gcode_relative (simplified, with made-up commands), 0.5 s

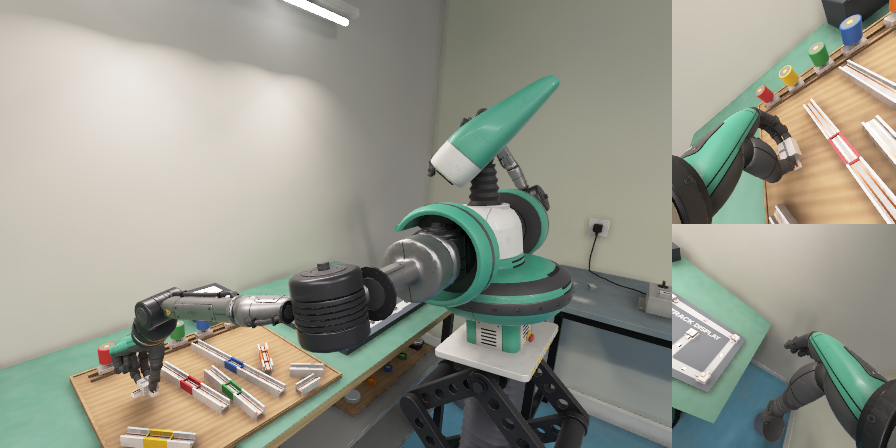R 328 -400 1267, 0 0 -100, 100 0 0, 96, tips 15 -12 123, 21 106 124, 4 106 125, -13 107 122, -28 104 102. L 466 592 880, 0 1 -100, -100 -8 0, 23, tips 15 -29 123, 24 -67 125, 6 -67 124, -10 -43 56, -22 -42 51. Base. Camera -231 833 1351, 64 -74 -21, -75 -66 3

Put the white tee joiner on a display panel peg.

T2 G91 G1 X-20.4 Y-110.0 Z3.4 A-0.6 B-0.3 C-14.5 S8.9
